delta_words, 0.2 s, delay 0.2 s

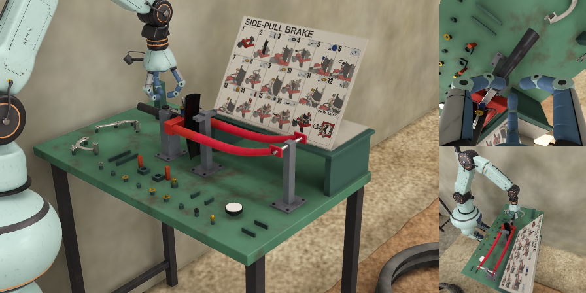R -186 659 1710, 2 100 0, 61 -1 79, 26, tips 0 -21 132, 18 11 132, -18 10 133. Base. Camera 826, -1 43 90, 100 3 0

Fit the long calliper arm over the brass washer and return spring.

R left 58 down 22 away 78 tipaway 1 cw 22 open 1t500500500i500500500m500500500 B500500500
